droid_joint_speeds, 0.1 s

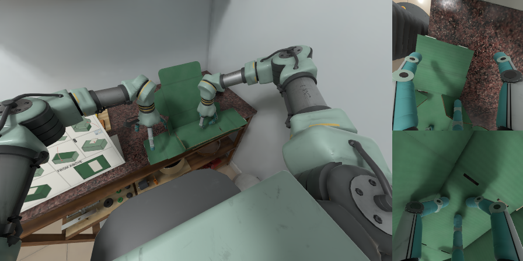R joints 97 42 -123 92 -106 72 21, 522 -281 835, 1 0 -100, -99 -13 -1, 38, tips 0 -28 145, 22 14 144, -23 14 144. L joints 90 5 -102 76 -120 104 87, 521 6 886, -4 13 -99, 66 75 7, 142, tips 0 82 147, 70 -41 147, -70 -40 147. Torso joints 359. Base. Head -24 51. Camera 93 -31 1388, 57 -26 -78, -41 -91 0

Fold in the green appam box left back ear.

[0.00, 0.00, 0.00, 0.00, 0.00, 0.00, 0.00, 0.66, 0.000, 0.000, 0.000, 0.000, 0.000, 0.000, 0.000, 0.000, 0.000, -0.04, -0.40, 0.01, -0.45, 0.02, 0.04, 0.05, 0.00, 0.000, 0.000, 0.000, 0.000, 0.000, 0.000, 0.000, 0.000, 0.000, 0.000, 0.000, 0.000, 0.00, 0.00, 0.00]
